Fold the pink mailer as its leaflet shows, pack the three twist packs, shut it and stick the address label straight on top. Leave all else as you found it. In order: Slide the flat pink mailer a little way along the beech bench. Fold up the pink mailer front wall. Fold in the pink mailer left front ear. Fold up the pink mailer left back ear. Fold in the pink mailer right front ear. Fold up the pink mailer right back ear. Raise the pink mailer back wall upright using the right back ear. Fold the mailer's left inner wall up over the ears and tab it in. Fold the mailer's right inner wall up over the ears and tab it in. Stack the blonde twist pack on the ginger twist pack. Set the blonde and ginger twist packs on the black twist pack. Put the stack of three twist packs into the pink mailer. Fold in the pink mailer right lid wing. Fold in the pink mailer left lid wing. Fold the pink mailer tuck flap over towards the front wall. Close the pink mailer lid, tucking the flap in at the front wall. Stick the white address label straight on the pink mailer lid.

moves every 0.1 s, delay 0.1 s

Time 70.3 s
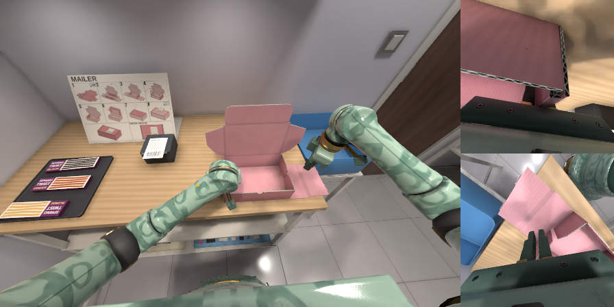C549 R571614332492599512441505419007e616581268 L493633334498584554400500495009e435605268 E495549

R519506502500519501500
R520508503500519501500e506501489
R520511503500519501500e504503489
R520513504500519501500
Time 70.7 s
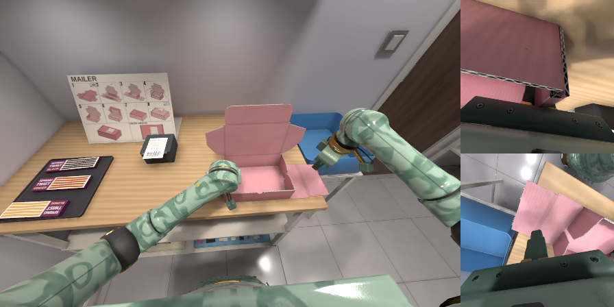C549 R579617332493599515421504439000e619580264 L493633334498584554400500495009e435605268 E495549

R520513504500519501500
R520514504500519501500
R520514504500519501500
R519515504500518501500
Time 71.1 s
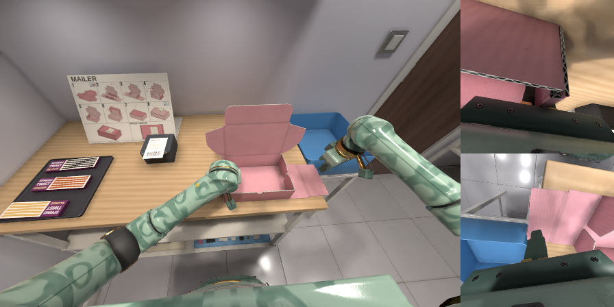C549 R588622334496599516407502465000e620581260 L493633334498584554400500495009e435605268 E495549

R519515504500518501500
R518515504500518501500e498506494
R511519503500513500500
R503522502500507500500
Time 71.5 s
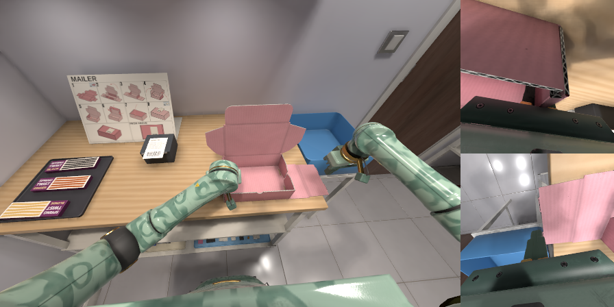C549 R596629335498599517400500490000e619583258 L493633334498584554400500495009e435605268 E495549

R499517500500503500500
R497510500
R497505501
R496504501
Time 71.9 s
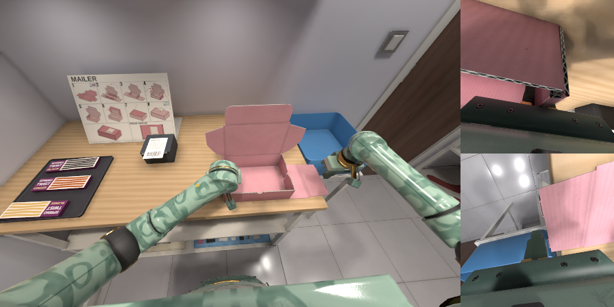C549 R596635335499599517400500495000e618586257 L493633334498584554400500495009e435605268 E495549

R494502501
R492501501
R491500500
R492500500
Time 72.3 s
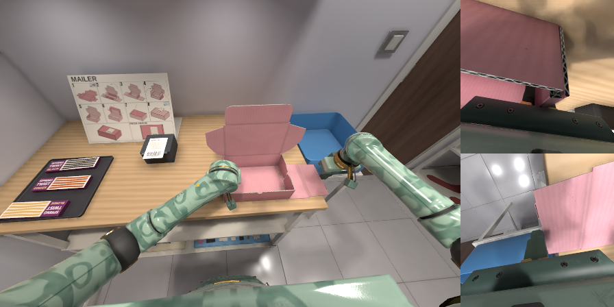C549 R593636335499599517400500495000e617586257 L493633334498584554400500495009e435605268 E495549

hold
R494500501
hold
hold
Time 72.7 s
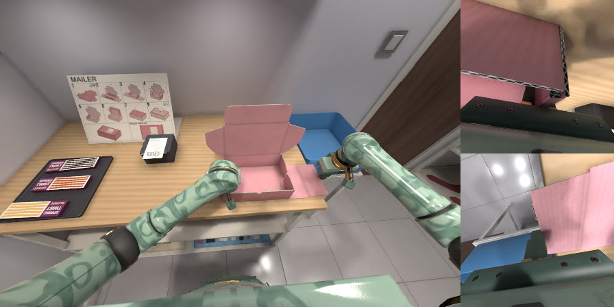C549 R593636335500598517400501495000e616587258 L493633334497584554400500495009e435605268 E495549

R496496500
R497491500
R495487501
R493485501
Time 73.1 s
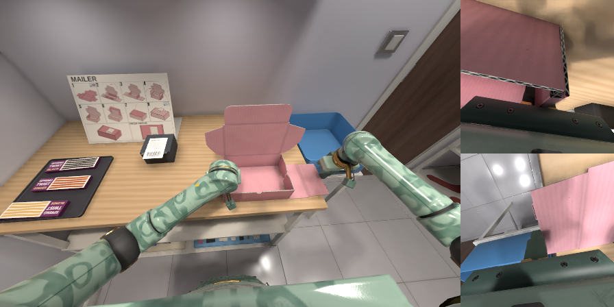C549 R593633335500599517400501495000e618585258 L493633334497584554400500495009e435605268 E495549

R491484501
R489484500
R487486500
R486488500
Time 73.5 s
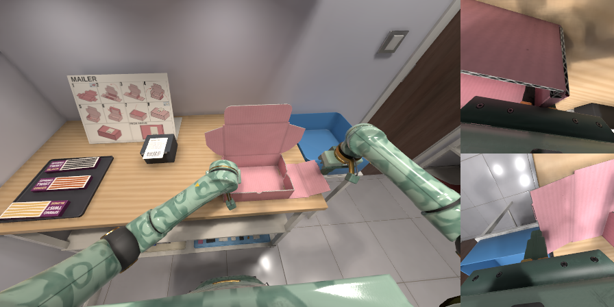C549 R590626335500598517400501495000e619582260 L493633334497584554400500495009e435605268 E495549

R490493501
hold
hold
hold
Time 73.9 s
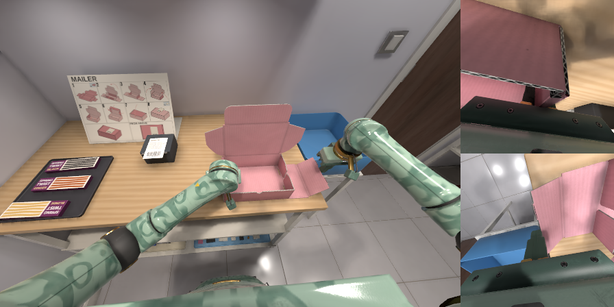C549 R588624335500599517400501495000e619582262 L493633334497584554400500495009e435605268 E495549

R508511501500500503500e499506493
R518521502500500505500
R517526501499500506500
R510525500499500507500
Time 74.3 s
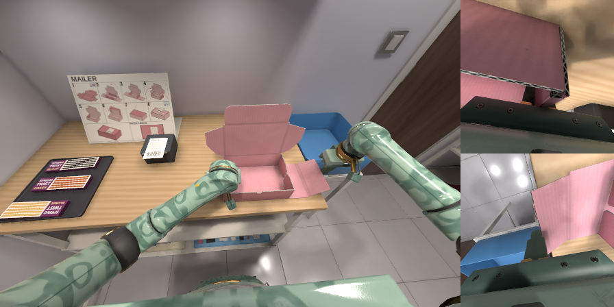C549 R593629335496598517400496494000e619584258 L493633334497584554400500495009e435605268 E495549

R501516500500501506500
R493504501500501505500
R487491500500500508500
R484481500499500511500
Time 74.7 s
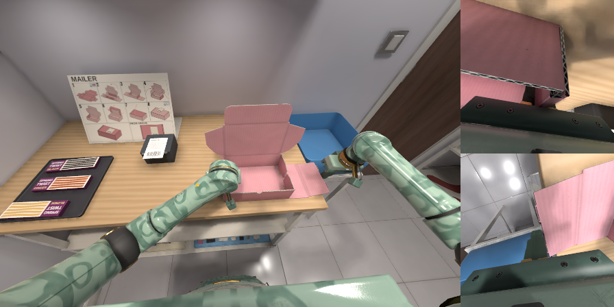C549 R592634335487598517401487495000e618585256 L493633334497584554400500495009e435605268 E495549

R479475500499500512500
R475471500499500511500
R472471500499500510500e501496506
R473472500500500509500
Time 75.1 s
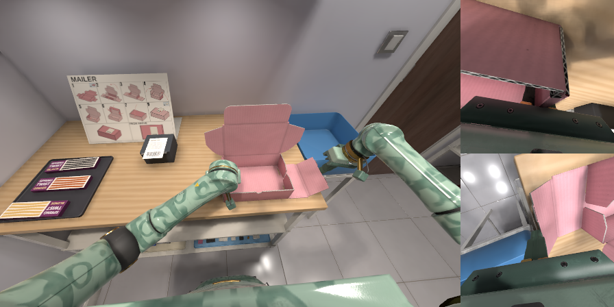C549 R584622335472595516404472495000e620582258 L493633334497584554400500495009e435605268 E495549

R475476501500500511500
R478481500499500513523
R480489500499500516500
R482496500500501518532
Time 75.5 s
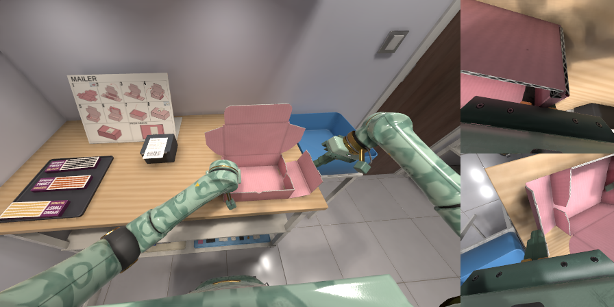C549 R574613334457589515410457495022e620581259 L493633334497584554400500494009e435605268 E495549

R484502501501502518500
R482505500502502518521e488522488
R475508499502503518500e483526487
R469510499502504516510e480527487
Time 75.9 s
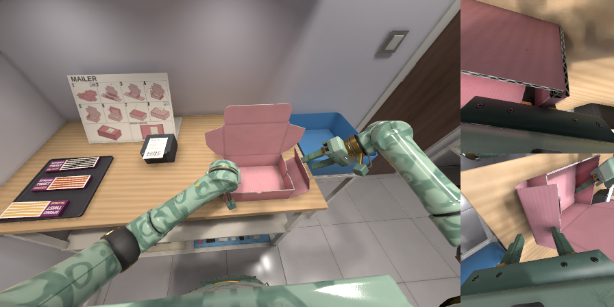C549 R567613334435573518425434496062e615590254 L493633334497584554400500494009e435605268 E495549

R465509499503504509500e480524490
R465507498503504502486e482519493
R472505499503503494500
R480505499503502489496
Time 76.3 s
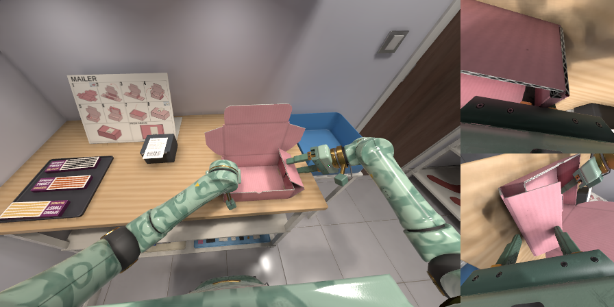C549 R552616333428565525432426497059e608598251 L493633334497584554400500495009e435605268 E495549

R489505500503501485500
R495506501503501482500
R498506501503501481500
R499506501502501481496e497498513
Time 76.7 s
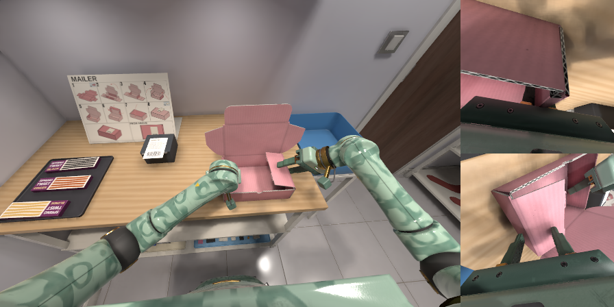C549 R548618333446578530417444496055e608597255 L493633334497584554400500495009e435605268 E495549

R499507501503500481500
R499508501504500481500
R499508501504501482500
R500510502505501483495
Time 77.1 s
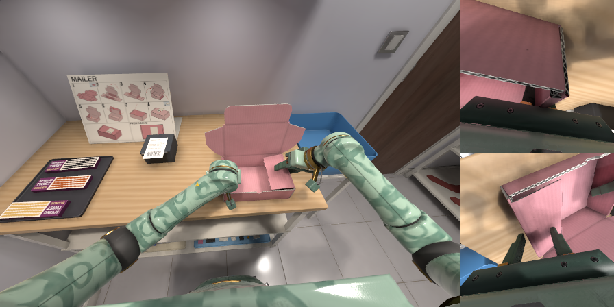C549 R548621333470588536405470495051e606597260 L493633334497584554400500495009e435605268 E495549

R501513505508501484500
R503516507511502485488
R503515508511501488500
R502515508510500491495
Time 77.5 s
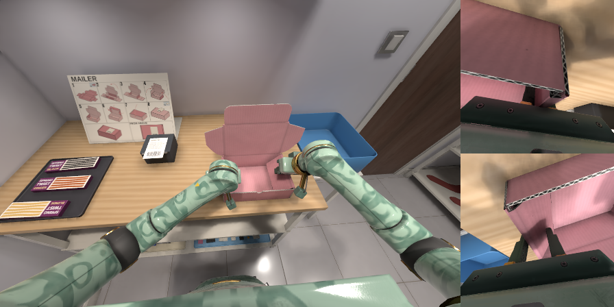C549 R549626335491587548400493495034e602600259 L493633334497584554400500494009e435605268 E495549

R504509507506500494496
R506504504502500498479
R507500503
R508500502
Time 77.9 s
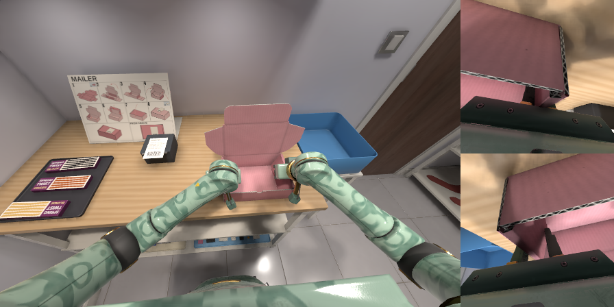C549 R550628336496584554400499494022e603600257 L493633334497584554400500494009e435605268 E495549

hold
hold
R503507501
R503512501
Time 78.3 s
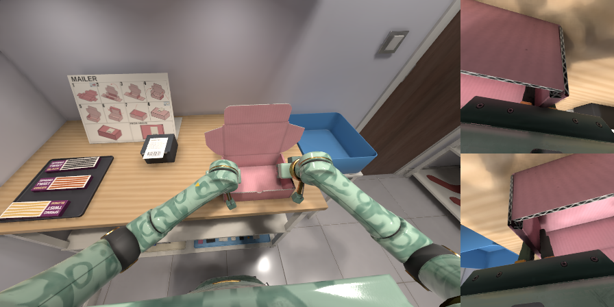C549 R552628337495584555400498494012e604600257 L493633334497584554400500494009e435605268 E495549

R503516501499501498497
R502520501
R502524501
R502526501
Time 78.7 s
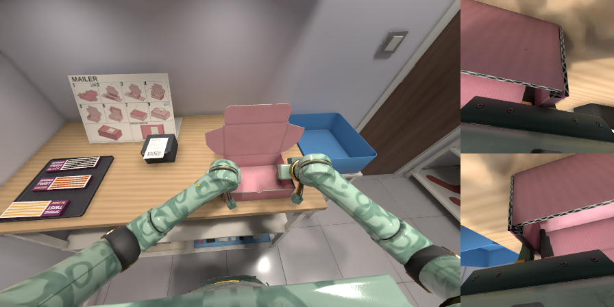C549 R552631337497583556400500494009e604600256 L493633334497584554400500494009e435605268 E495549

R501520501
hold
hold
hold
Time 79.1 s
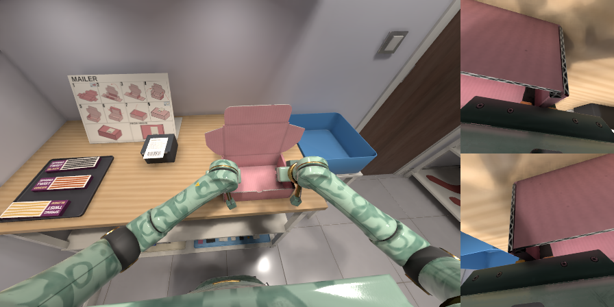C549 R552632337497584554400500494010e603601256 L493633334497584554400500494009e435605268 E495549

hold
R501505502 L500504501
R501499501500501500516 L501499501500500500517
R501497501 L501498501
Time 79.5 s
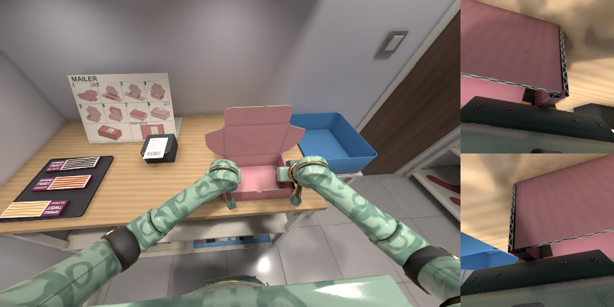C549 R552632336497585553400500494011e603601256 L493633334497584554400500494010e436606268 E495549

L500498500501500500500
hold
R499496499 L500496499500500500500
R500479498496500500500 L500479497496500500500
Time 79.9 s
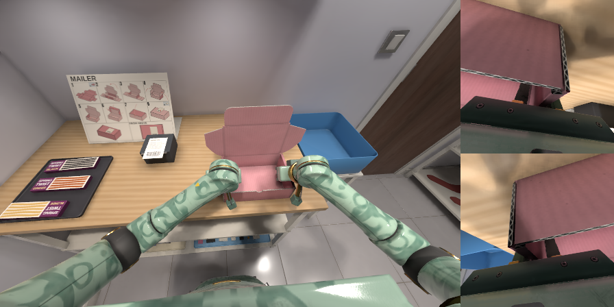C549 R552631336497584554400500495026e603601255 L493632333497584554400500494026e436605267 E495549

R499461496492499500500 L499461494492500499500e523498502
R496455494490496500500 L493455492490503500500e527498501
R491459493490492499540 L485460490489508502540
R483472493493484497540 L471476488491516504540
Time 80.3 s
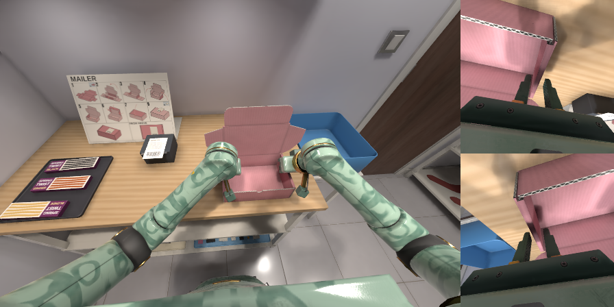C549 R551616334496589545400500491027e602596266 L491616331498590544400499498026e446605267 E495549

R475485492495476496530 L459490487493523505535e484507491
R471493490496474496500 L454497486493526505500e449499504
R472495491497475497500 L455498487494525505500e431488512
R473495491497474497500 L454499487493525506500e426480510
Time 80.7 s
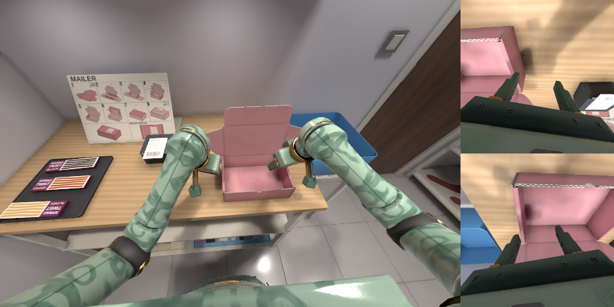C549 R541610330488593535409504459070e599593274 L474612325505594534405494531070e429605267 E495549

R471495490496472496500 L452499485493526506500e428475504
R470495489496471496500 L449497484492528506500e431472497
R469495489497472497500 L449497484492529505500e438471492
R470495489497472497500 L448497484492529505500e443469487
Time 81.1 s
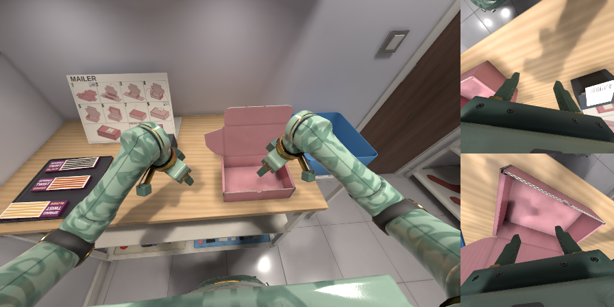C549 R529608326481595524434505425070e592591282 L454611319507597523425490566070e400595266 E495549

R471495489497471496500 L448497484493528506500e448467483
R470494489496471496500 L448497484493529506500e456468480
R470494488496471496500e479487521 L448497484492529505500e463471479
R471495488497471497500e480485521 L448497484492528505500e470477478
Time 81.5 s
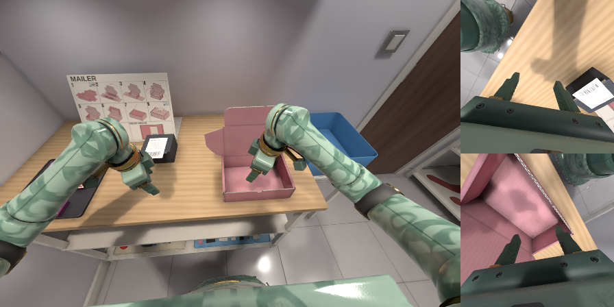C549 R516606322480597509471503404070e583587291 L432610313505599510460493591070e381582258 E495549

R472495489497471497500e477486519 L448497485493528506500e476480478
R479496492498479497500e480491512 L463498489495521505500e484485484
R491497496499491499500 L483499494e492492493
R499499498
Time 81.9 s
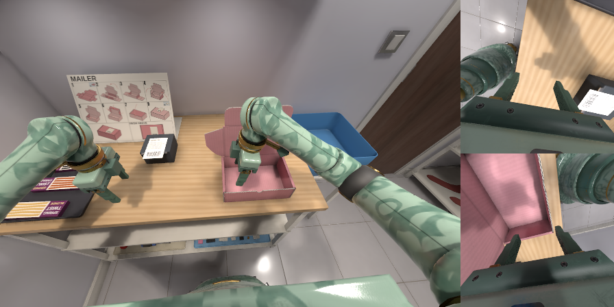C549 R506605318483599499507500400070e576583297 L414609308500600500493500600070e374576251 E495549

L501499500500500500500
R500500500
hold
B500503500
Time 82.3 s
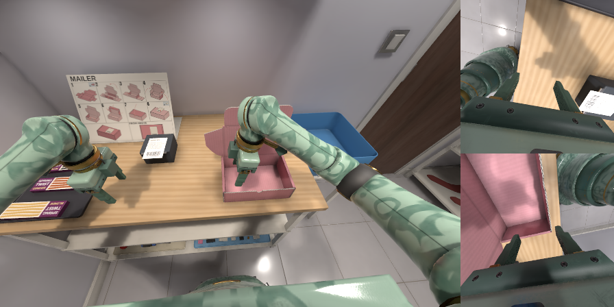C549 R506604318483598499507500400070e575583296 L414609308500600500494500600070e374575251 E495549

B500509500
B500517500
B500525500
B500533500
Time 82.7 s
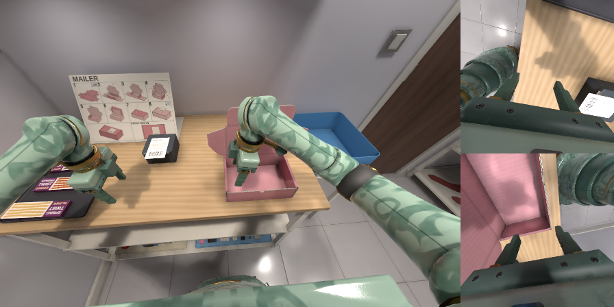C549 R506604318482598499507500400070e573583296 L413609308500600500493500600070e372575251 E495549

B500540500
B500546500
B500549500
B500552500
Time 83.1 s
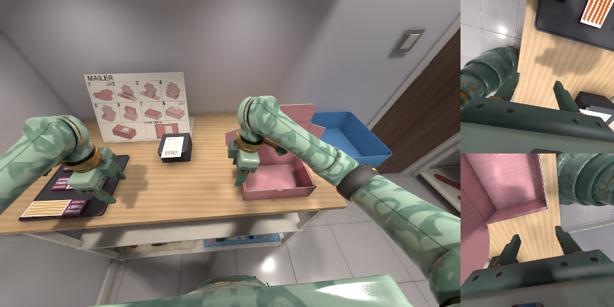C549 R506604318482598499506500400070e573583296 L414609308500600500493500600070e371575251 E495549

B500553500
B500553500
B500551500
B500547500
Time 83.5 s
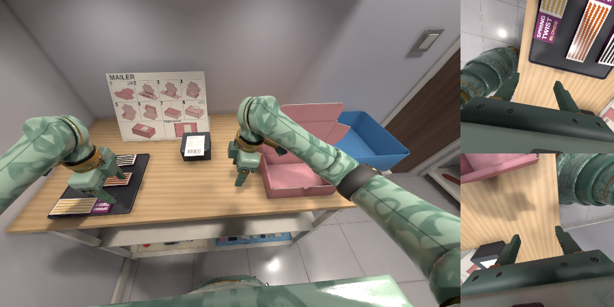C549 R506604318483598499506500400070e573583296 L414609308500600500493500600070e371575251 E495549

B501542500
B501537499
B500529500
B500521500
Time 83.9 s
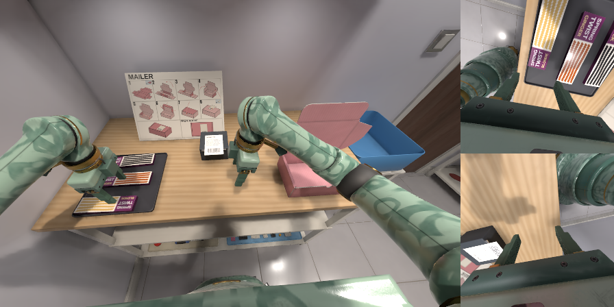C549 R506604318483598499506500400070e574583296 L414609308500600500493500600070e373575251 E495549

B500512500
hold
hold
hold
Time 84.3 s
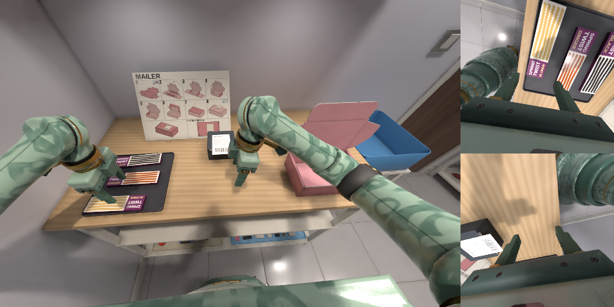C549 R506604318483598499506500400070e576583296 L414609308500600500493500600070e374575251 E495549

hold
hold
hold
hold
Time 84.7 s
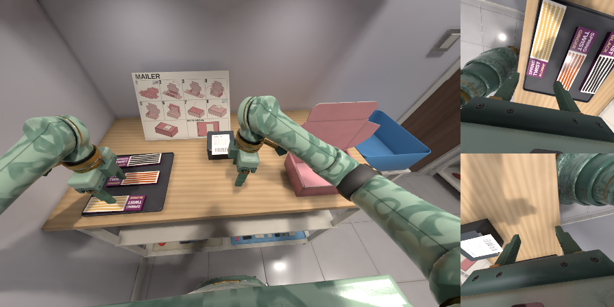C549 R506604318483598499506500400070e576583296 L414609308500600500493500600070e374575251 E495549

L496521499
L492539498
L494531497
L497511498
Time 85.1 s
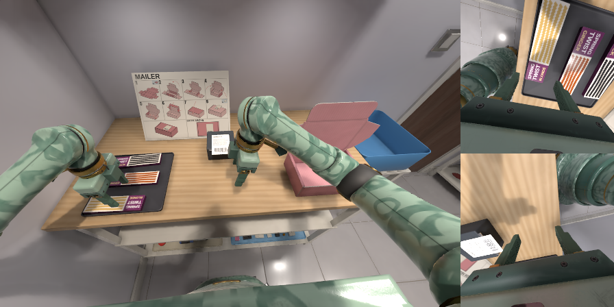C549 R506604318482598499506500400070e576583296 L412619307501600499493501600070e377583247 E495549

hold
hold
hold
hold
L501499499
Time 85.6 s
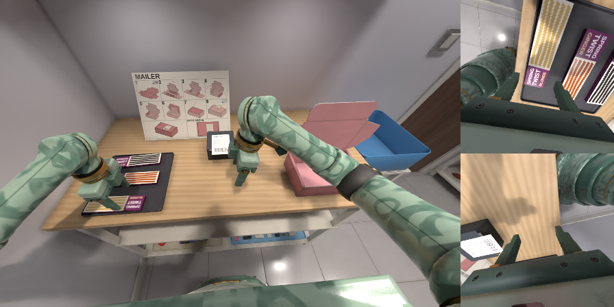C549 R506604318483598499506500400070e575583296 L411620307500600500493500600070e377583246 E495549

hold
hold
hold
L488509500500501500496e504509492
L476518500500502500500e506515485
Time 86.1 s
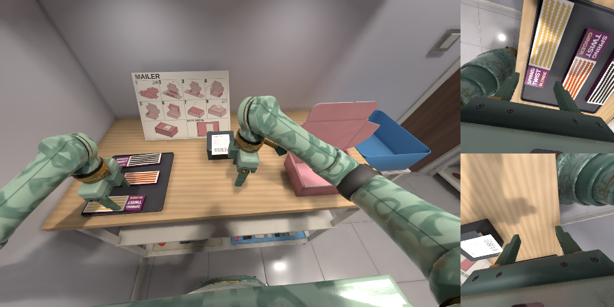C549 R506604318482598499506500400070e575583296 L411620307500600500494500600068e377584245 E495549

L471523499500502500500e507515483
L472522500500502501500e507513486
L483517500
L494511500
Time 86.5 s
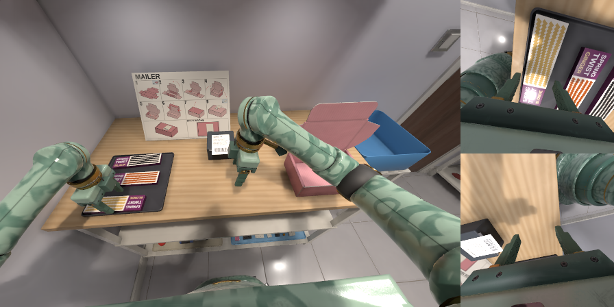C549 R506604318482598499506500400070e576583296 L400630308500600499497501600066e380590240 E495549

L499508500
L500507499500500500480
L500504499
L500501499
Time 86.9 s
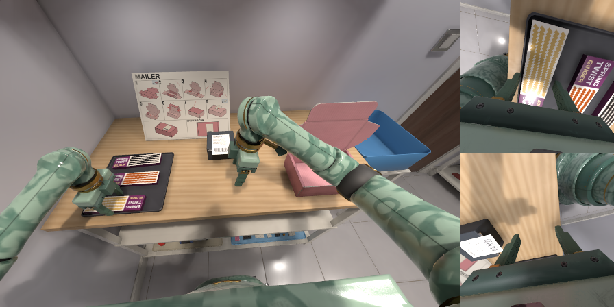C549 R506604318482598499506500400070e575583296 L399633308500600499497501600053e381591239 E495549

hold
hold
L500501499501500500492
hold
hold
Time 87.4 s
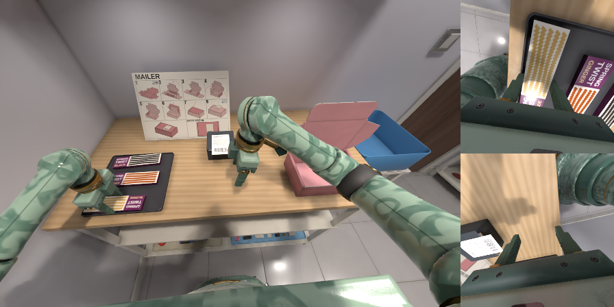C549 R506605318482598499506500400070e575583296 L399633307500600500497500600053e381591238 E495549

hold
L501489502
L502478506
L504481519e500493523
